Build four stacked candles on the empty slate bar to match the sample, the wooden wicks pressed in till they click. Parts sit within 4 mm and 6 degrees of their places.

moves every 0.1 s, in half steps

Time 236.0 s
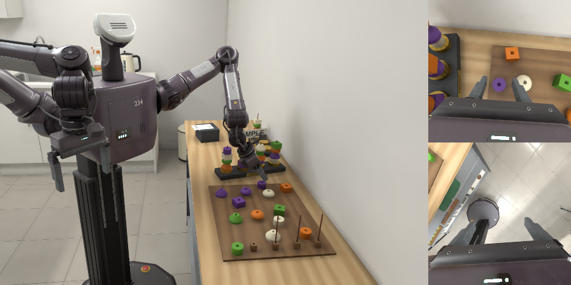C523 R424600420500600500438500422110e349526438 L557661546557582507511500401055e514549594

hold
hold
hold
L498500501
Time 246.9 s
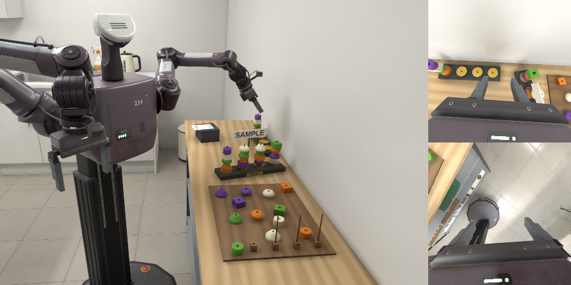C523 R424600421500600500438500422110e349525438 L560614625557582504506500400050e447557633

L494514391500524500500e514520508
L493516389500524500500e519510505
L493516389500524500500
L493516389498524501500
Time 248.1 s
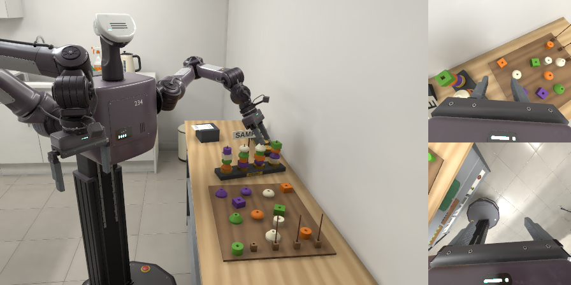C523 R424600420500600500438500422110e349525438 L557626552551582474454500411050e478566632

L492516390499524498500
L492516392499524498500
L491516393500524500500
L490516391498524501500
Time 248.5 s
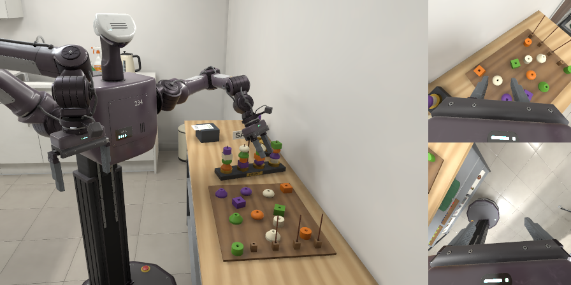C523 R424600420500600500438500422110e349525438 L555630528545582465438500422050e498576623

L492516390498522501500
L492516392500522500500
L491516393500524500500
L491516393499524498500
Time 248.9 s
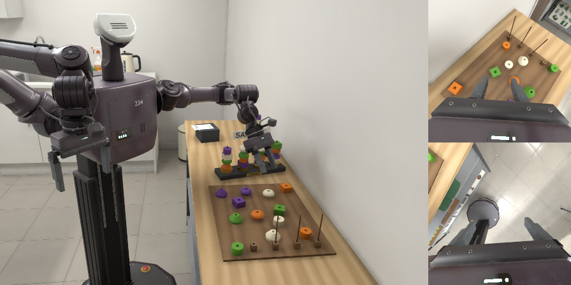C523 R424600420500600500438500422110e349526439 L554634504537582457425500434050e514590607

L491516393499522498500e547538412
L491518393500522500500
L491522393499524498500
L490528396499524498500
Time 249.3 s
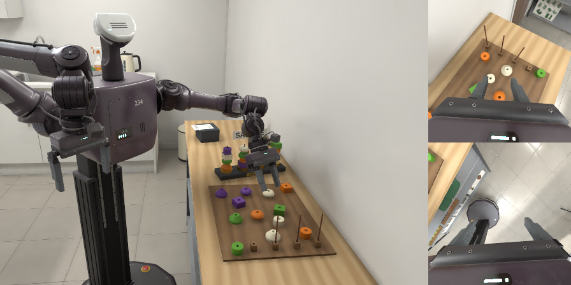C523 R424600420500600500438500422110e349525438 L552639480530582451414500448050e523598587

L490534400500522500500
L490540405500520500500
L494552419499518498500
L495560438497514499500
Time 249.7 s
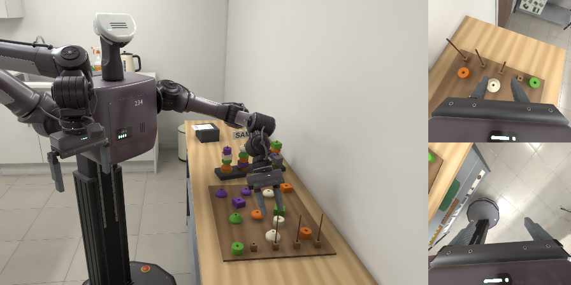C523 R424600420500600500438500422110e349525438 L550650459522582448408500462050e525603570

L496550468
L498530492499502498500
L502516503
L502508503
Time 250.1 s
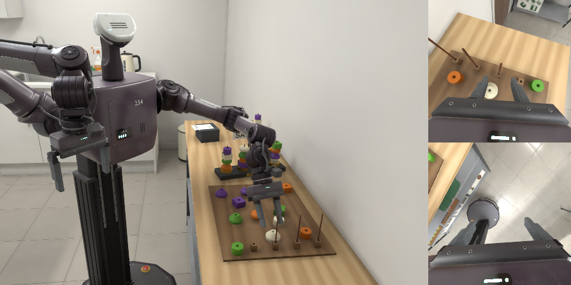C523 R424600420500600500438500422110e349525438 L550656457521582447407501464050e524607567

hold
L498500501
hold
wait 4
L500500504
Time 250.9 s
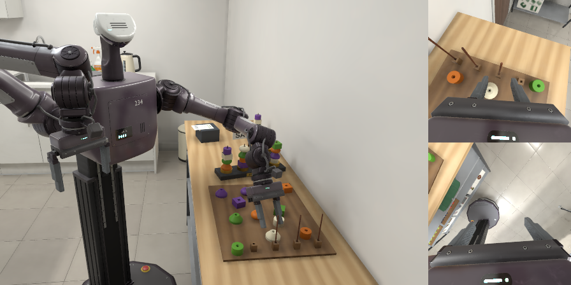C523 R424600420500600500438500422110e349525438 L550657456521582447407501463050e524607567

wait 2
L499498503
hold
L498500501500500500476
L501504493
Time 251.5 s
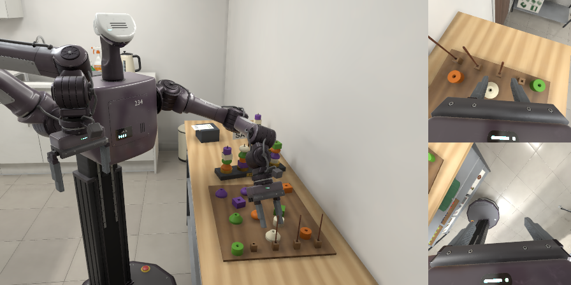C523 R424600420500600500438500422110e349525438 L551657457521582447407500463050e524607567

L505510484
L511518475
L513524470
L508518477
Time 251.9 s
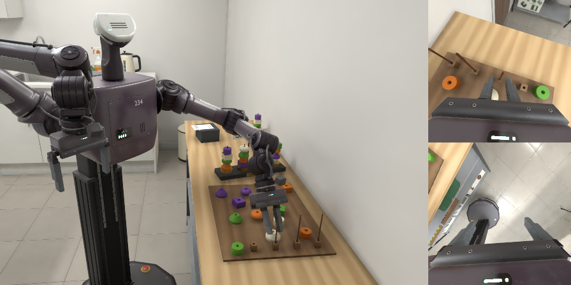C523 R424600420500600500438500422110e349525438 L553661452521582447407500464026e524608562

L502508487
L502502495
L502502499498500501500
L500500500
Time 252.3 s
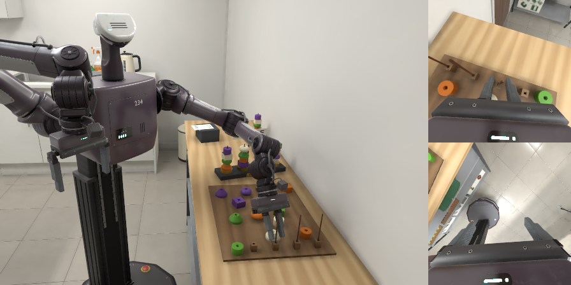C523 R424600420500600500438500422110e349525438 L554663449521582447407500464026e524609560

L500500500
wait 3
L499498503500500500474
hold
hold
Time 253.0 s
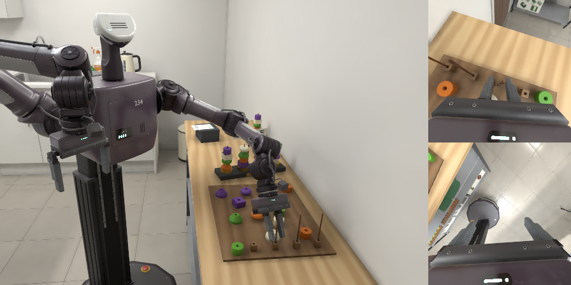C523 R424600420500600500438500422110e349525438 L554663449521582447407500464026e524609560

hold
hold
hold
hold
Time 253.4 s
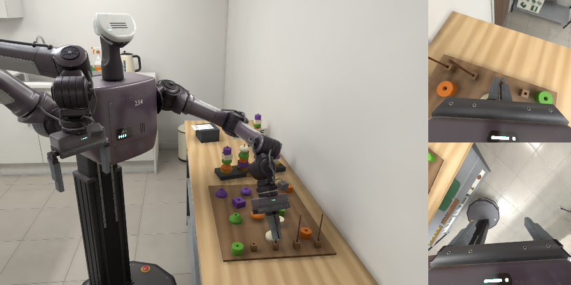C523 R424600420500600500438500422110e349525438 L554663449521582447407500464003e524609560

hold
L498488501
L498470501
L498454505
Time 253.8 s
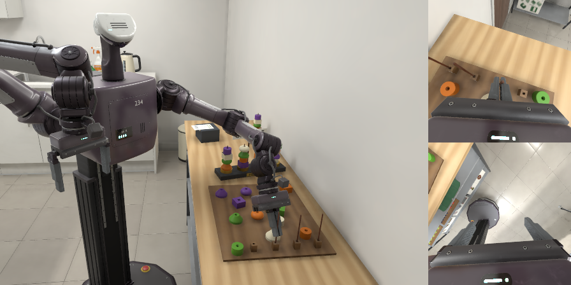C523 R424600420500600500438500422110e349525438 L554659449521582447407500464003e524608560

L498446508
L503448526500496500500
L511450556500488500500
L517456584500484500500
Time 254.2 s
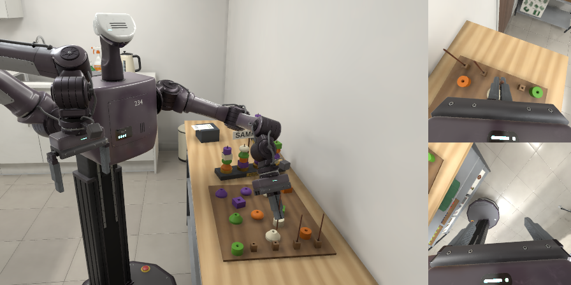C523 R424600420500600500438500422110e349525438 L556648457524582448409500458003e526604564

L520462601500482500500
L520468606500480500500
L520472606501478502500
L520476606501478502500
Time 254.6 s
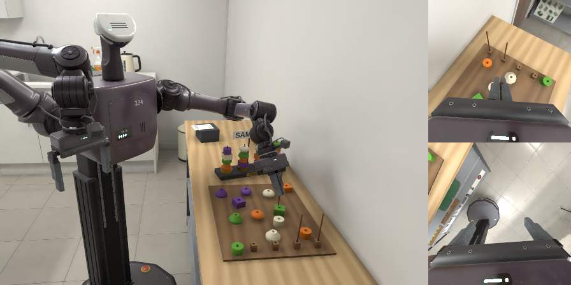C523 R424600421500600500438500422110e349525438 L560641480532582452417500444003e524600582

L518476607500480500500
L519476608502480499500
L519478608503478501500
L521478607500478500500
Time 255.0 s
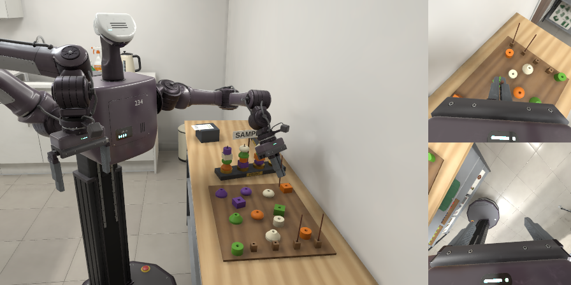C523 R424600420500600500438500422110e349525438 L565636504539582458427500432003e518593600

L521478607500480500500
L520476606500480500500
L520476606500478500500
L518478607500478500500
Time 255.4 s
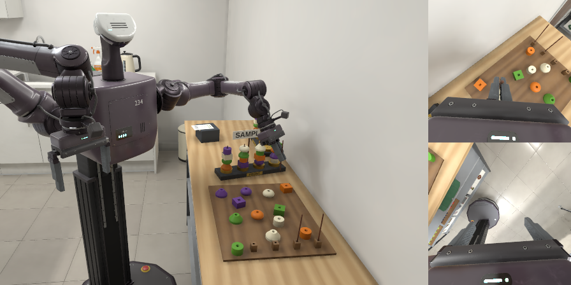C523 R424600421500600500438500422110e349525438 L570631528546582465439500421003e507583616

L518478607500480500500
L518476607500480500500e443458541
L519476608500480500500
L519476608500478500500
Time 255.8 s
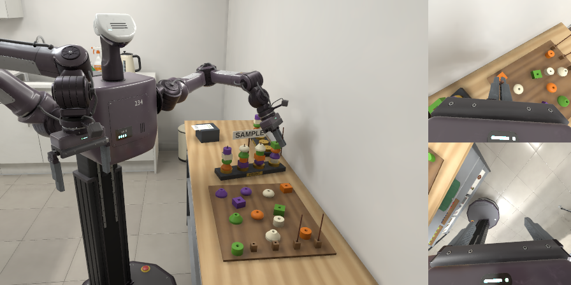C523 R424600421500600500438500422110e349526438 L575626551550582472452500412003e493572626

L516478608500478500500
L515480609502478499500
L512480608502478499500
L508484608500478500500
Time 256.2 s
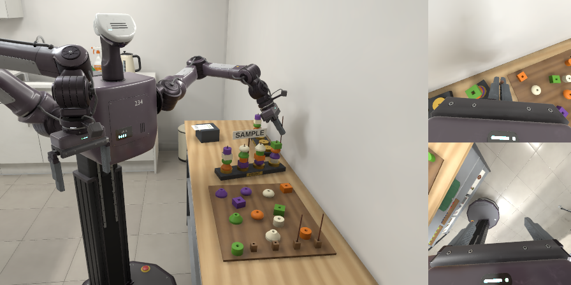C523 R424600421500600500438500422110e349525438 L579623575554582481468500405003e481565630

L504486610500478500500e457488513
L501490612500478500500
L495494610500480500500
L491496611502480499500
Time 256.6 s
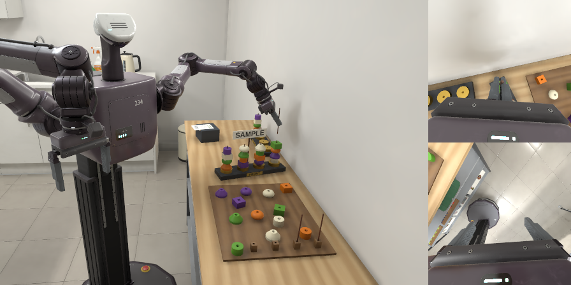C523 R424600421500600500438500422110e349525438 L579621600556582490483500401003e471562633

L486498611502478499500
L483502610500478500500
L479506610500478500500
L475508608500478500500e468500504
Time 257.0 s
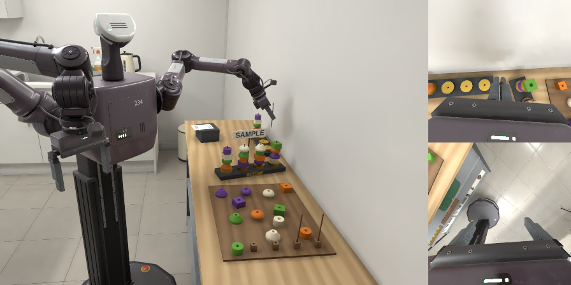C523 R424600421500600500438500422110e349525438 L576622625557582500500500400003e463559634

L473512607502478499500e472504504
L472514605502480499500e476502502
L470518606500480500500e480502502
L471524603500480500500e485504502
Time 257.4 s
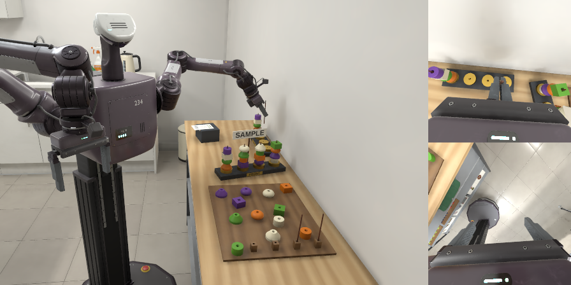C523 R424600421500600500438500422110e349525438 L570626648557582509516500401003e457560635

L470532602500480500500e490510503
L471542596502480499500
L474554588502482499500
L476566573500486500500
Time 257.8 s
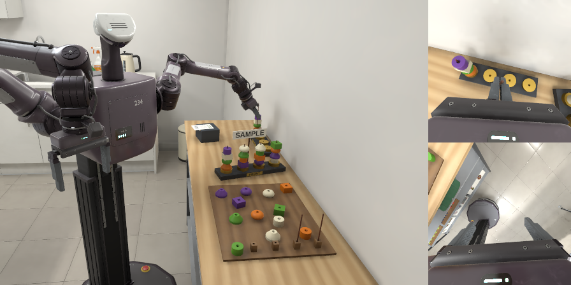C523 R424600421500600500438500422110e349525438 L565638669555582517529500404003e456563635

L482576554500488500500
L490568531
L495544512
L495522503
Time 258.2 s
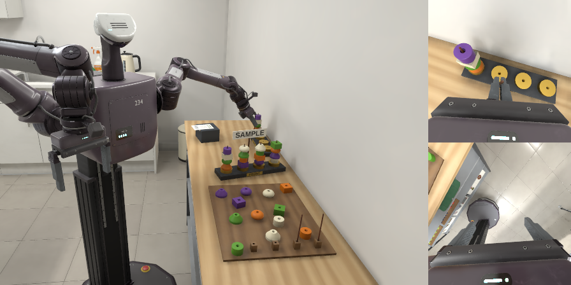C523 R424600421500600500438500422110e349525438 L563650675554582519533500406003e459568636

L496510497
Le501510502
L497500499
hold
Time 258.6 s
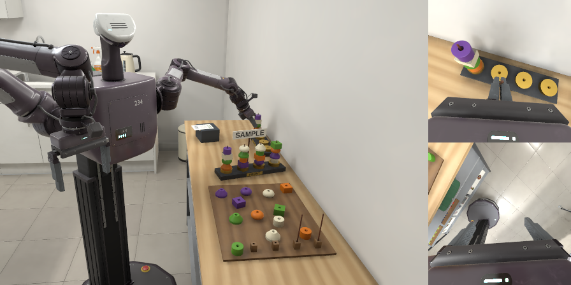C523 R424600421500600500438500422110e349525438 L563652675554582519533500406003e459569637

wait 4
L496498497
hold
L496498497
hold
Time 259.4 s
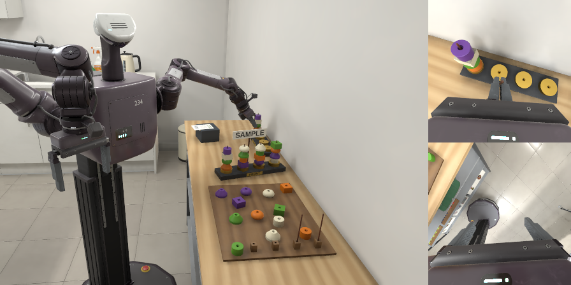C523 R424600421500600500438500422110e349525438 L563652675554582519533500406003e459569637

hold
hold
L515498506
L534500511499500503500
L543508515498500505500
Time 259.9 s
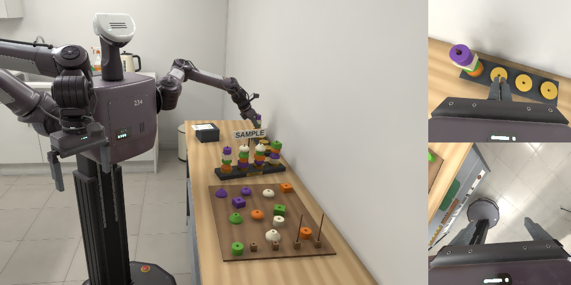C523 R424600421500600500438500422110e349525438 L567652676553582518533500405003e463570636

L543514515
L525518509501498502500
L505520502
L496522500
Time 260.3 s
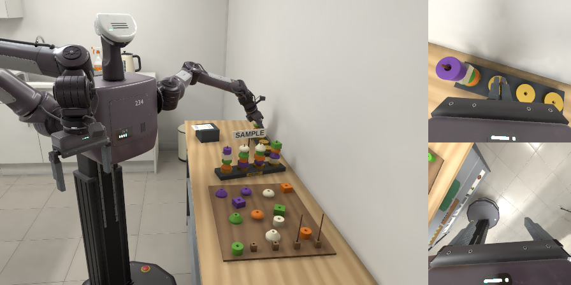C523 R424600421500600500438500422110e349525438 L573657678551584519534501406003e472572635

L496526500
L497528499
L496526497
L496526497
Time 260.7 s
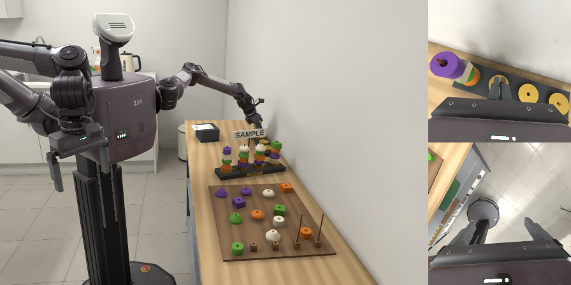C523 R423600420500600500438500422110e349525438 L573659678553582520534501406004e473574635

hold
hold
hold
L496512497497502504500
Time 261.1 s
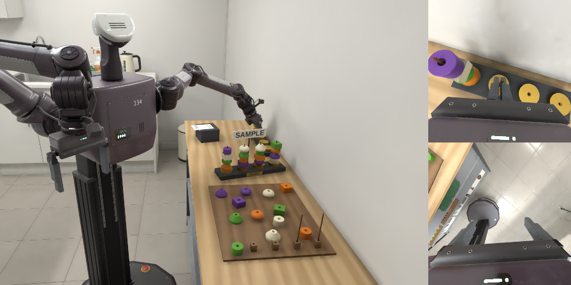C523 R424600420500600500438500422110e349525438 L573660678553583520534501406003e473574635

L496506497
L496500497
L496494497
L496492497
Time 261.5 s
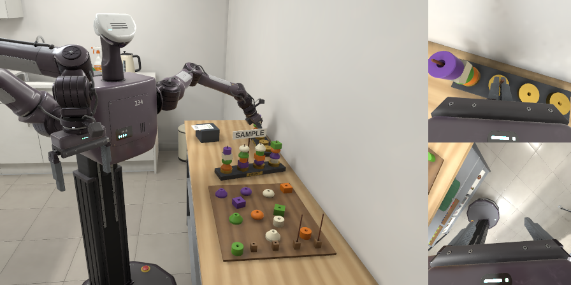C523 R424600421500600500438500422110e349525438 L573660678552583518533500406003e473574635

hold
hold
L496492497500500500540
L496492497500500500540
L496492497500500500540
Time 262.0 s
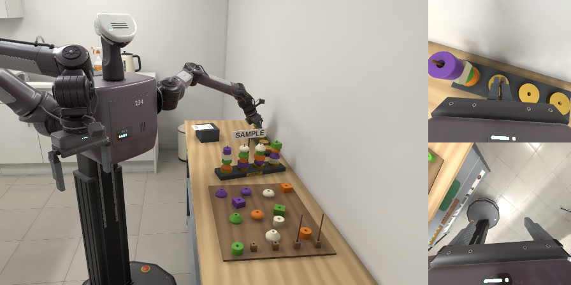C523 R424600421500600500438500422110e349526438 L573660678551584519533501406003e473573635

L496492497499500498540
L495494498498500501540
L494500501498500501530
L498500501500500500500
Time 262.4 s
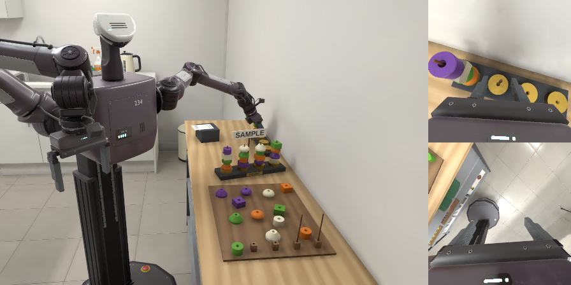C523 R424600420500600500438500422110e349525438 L573659678552584518533500406051e473573635

L498500501
L495490498
L489472497e486496503
L483446491e475486505
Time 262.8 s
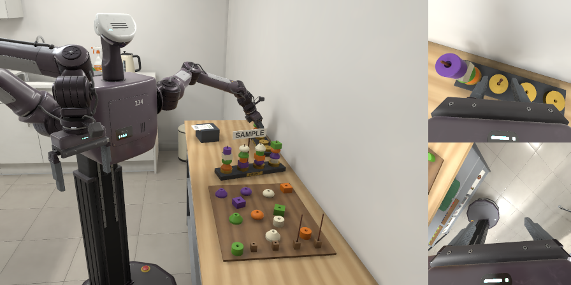C523 R424600421500600500438500422110e349525438 L572655678552584518533500406051e471573635

L478422480500502500500e461472504
L471410468500506500500
L469410453500510500500
L470420439500514500500
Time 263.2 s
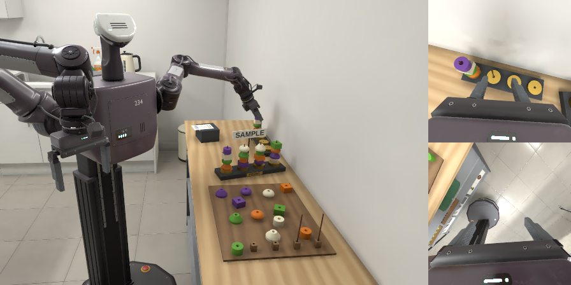C523 R424600421500600500438500422110e349525438 L566637669553584516528501404051e461565635

L473430426500518500500
L473442414500522500500
L472454405497524499500e453486494
L472462401497524499500e459494496
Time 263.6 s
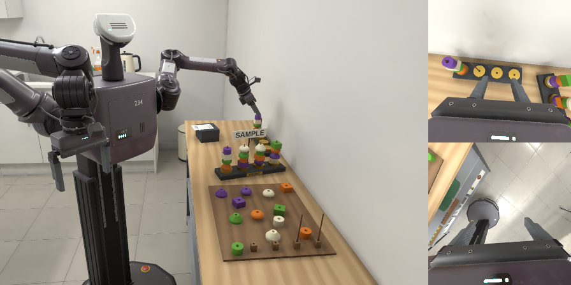C523 R424600421500600500438500422110e349525438 L560625650555583507512500401051e450559634

L475470397500526500500
L477478394500528500500
L476486392497528499500e476504498
L476488392497528499500e482528505
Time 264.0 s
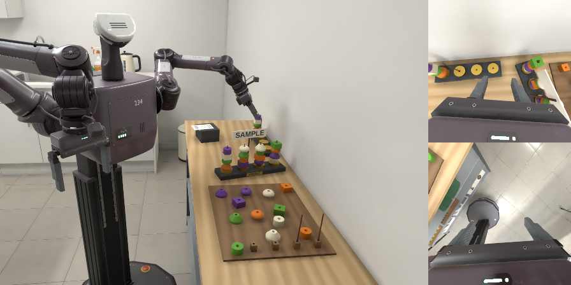C523 R424600420500600500438500422110e350525438 L555621627556583496492501400051e443558633

L476488392498528501500e493548513
L476488392498528501500e502546512
L479488393499526498500e507530508
L478490391499526498500e517536509
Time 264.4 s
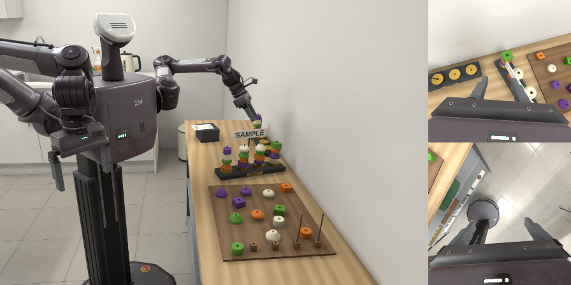C523 R424600421500600500438500422110e349525438 L551618604554583485472501404051e442567635

L476492392498528501500e524530510
L475498393498528501500e526516506
L475504393500528500500e531510506
L476508395499528498500
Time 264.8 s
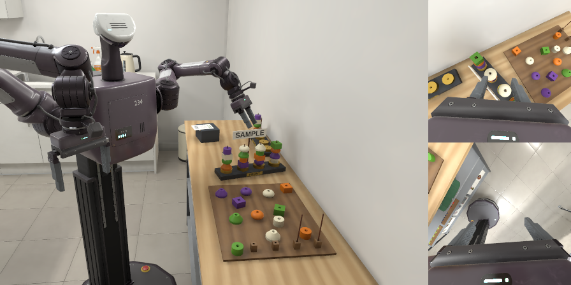C523 R424600420500600500438500422110e349525438 L546618580550583474453501412051e448571637

L477514396497526499500
L478520398498526501500
L476526399500526500500
L475534402499526498500
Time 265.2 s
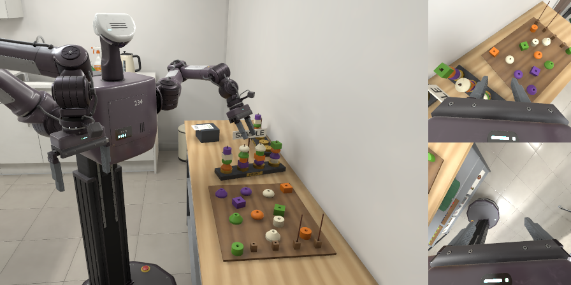C523 R424600420500600500438500422110e349525438 L541624557544583464436501423051e459571637

L476542403497526499500e569512492
L478548407498524501500
L479552413500522500500
L478556416499522498500
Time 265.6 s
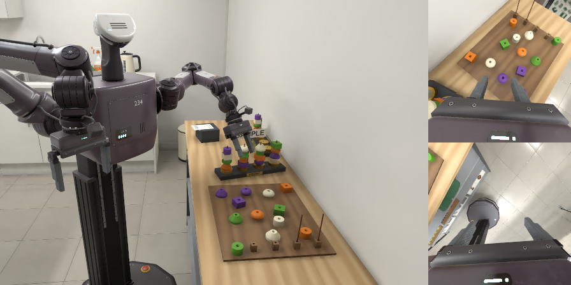C523 R424600420500600500438500422110e349525438 L536635537536582457423500436051e475573634

L478558416499522498500
L478560416499522498500
L479562418499520498500
L480564427500520500500
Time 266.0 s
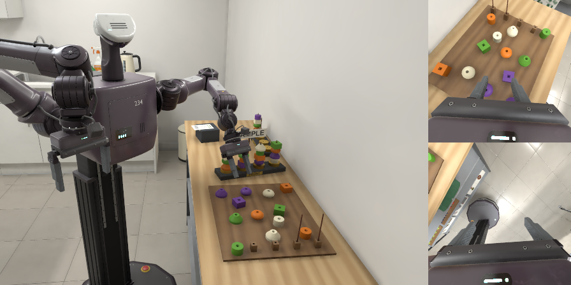C523 R424600420500600500438500422110e349525438 L532649519529582451414500449051e494577626

L482564435498518501500
L486554450497512499500
L491536475499506498500
L495520491
